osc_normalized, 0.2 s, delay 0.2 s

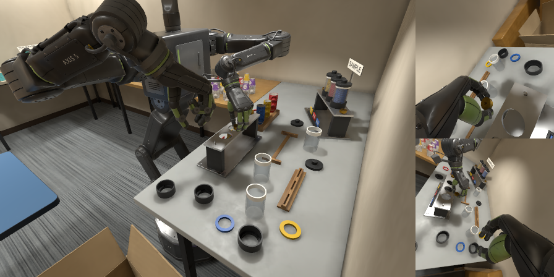R 403 -372 362, -1 0 -100, 46 89 -1, 18, tips 15 30 124, 24 63 125, 6 63 125, -10 40 66, -21 39 60. L 346 -58 186, 0 1 -100, -89 46 0, 22, tips 16 -28 124, 23 -65 125, 7 -66 126, -10 -43 56, -22 -41 51. Base. Camera 683 -686 573, -52 68 -53, 81 58 -6

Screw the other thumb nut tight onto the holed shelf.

[-0.002, -0.003, 0.000, 0.000, 0.000, 0.000, 0.63, 0.000, 0.000, 0.000, 0.000, 0.000, 0.000, 0.000, 0.000, 0.000, 0.000, 0.000, 0.000, 0.000, 0.000, 0.000, -0.094, -0.160, -0.055, 0.009, -0.001, -0.028, 0.85, 0.000, 0.000, 0.000, 0.000, 0.000, 0.000, 0.000, 0.000, 0.000, 0.000, 0.000, 0.000, 0.000, 0.000, 0.000, 0.000, 0.000, 0.000]
